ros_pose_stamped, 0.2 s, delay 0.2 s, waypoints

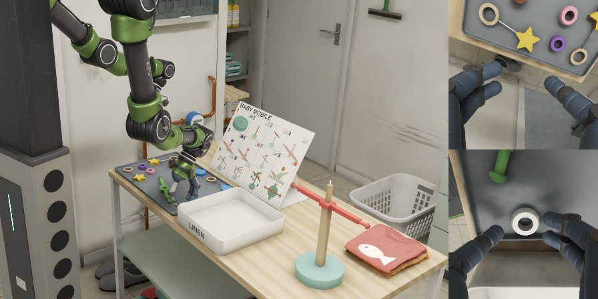R 392 -133 38, 0 0 -100, 98 -19 0, 41, tips 0 -30 146, 12 29 147, -12 28 146. L 600 221 165, 0 0 -100, -100 0 0, 45, tips 0 32 145, 12 -30 146, -12 -30 146. Base. Camera -867 -1222 964, 74 54 -40, 60 -80 3
right_pose: {position: {x: 0.3917, y: -0.1328, z: 0.0384}, orientation: {x: 0.770, y: 0.638, z: 0.002, w: 0.000}}
right_gripper: {position: 0.0413}
right_thumb: {thumb_x: 0.0000, thumb_y: -0.0299, thumb_z: 0.1455}
right_index: {index_x: 0.0115, index_y: 0.0287, index_z: 0.1465}
right_middle: {middle_x: -0.0115, middle_y: 0.0282, middle_z: 0.1463}
left_pose: {position: {x: 0.5996, y: 0.2208, z: 0.1645}, orientation: {x: 0.707, y: -0.707, z: -0.001, w: 0.001}}
left_gripper: {position: 0.0450}
left_thumb: {thumb_x: 0.0000, thumb_y: 0.0316, thumb_z: 0.1452}
left_index: {index_x: 0.0115, index_y: -0.0304, index_z: 0.1463}
left_middle: {middle_x: -0.0115, middle_y: -0.0304, middle_z: 0.1463}
base: {forward: 0.0000, left: 0.0000, turn_left: 0.000}

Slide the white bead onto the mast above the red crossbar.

right_pose: {position: {x: 0.3938, y: -0.1313, z: 0.0220}, orientation: {x: 0.770, y: 0.638, z: 0.003, w: 0.000}}
right_gripper: {position: 0.0414}
right_thumb: {thumb_x: 0.0000, thumb_y: -0.0296, thumb_z: 0.1455}
right_index: {index_x: 0.0115, index_y: 0.0288, index_z: 0.1465}
right_middle: {middle_x: -0.0115, middle_y: 0.0280, middle_z: 0.1463}
left_pose: {position: {x: 0.5998, y: 0.2208, z: 0.1644}, orientation: {x: 0.707, y: -0.707, z: 0.000, w: 0.000}}
left_gripper: {position: 0.0453}
left_thumb: {thumb_x: 0.0000, thumb_y: 0.0318, thumb_z: 0.1448}
left_index: {index_x: 0.0115, index_y: -0.0308, index_z: 0.1463}
left_middle: {middle_x: -0.0115, middle_y: -0.0308, middle_z: 0.1463}
base: {forward: 0.0002, left: 0.0007, turn_left: 0.000}
